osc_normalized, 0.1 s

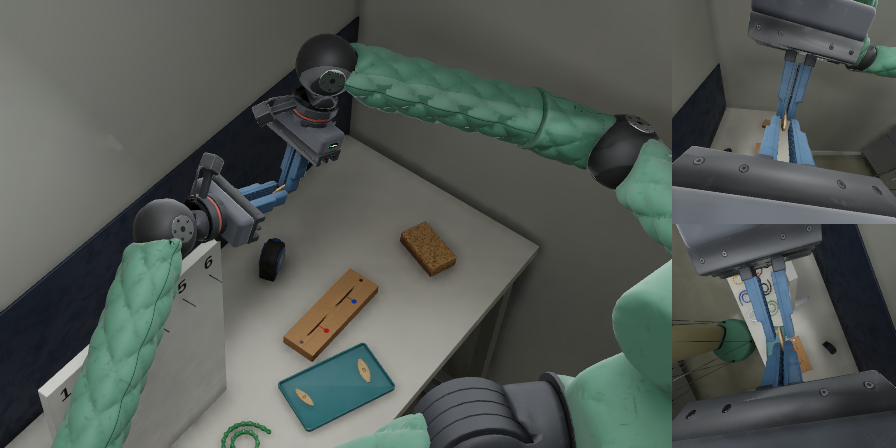R 606 408 518, -18 26 -95, 82 57 -1, 3. L 588 433 512, 54 -78 -32, -82 -57 0, 14. Camera -518 554 1786, 63 -12 -77, -13 -99 5

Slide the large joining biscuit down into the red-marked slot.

[0.000, 0.000, 0.000, 0.000, 0.000, 0.000, 1.00, 0.000, 0.000, 0.000, 0.000, 0.000, 0.000, 0.67]
